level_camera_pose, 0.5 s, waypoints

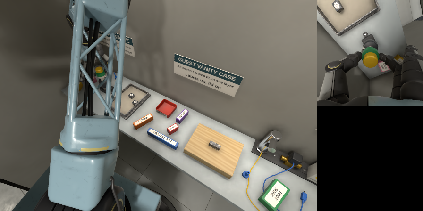R -363 591 736, -1 100 0, -92 -1 -38, 44, tips 0 -34 175, 30 105 172, 0 33 178, -30 105 173. Camera 745, -4 78 62, 100 5 0
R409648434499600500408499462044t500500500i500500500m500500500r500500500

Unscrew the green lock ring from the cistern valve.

R409647434500600501406500466050t500496500i500502499m500503500r500502499
